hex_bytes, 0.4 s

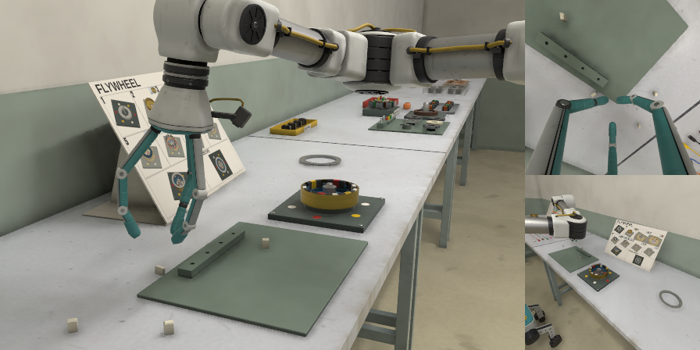R -130 275 710, -14 99 -3, -29 -7 -96, 39, tips 0 -16 199, 13 8 200, -40 23 199. Base. Camera 356, 0 26 96, 100 0 0

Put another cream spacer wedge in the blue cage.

652B418827E9814764C7A800800800800800800800800800800800800
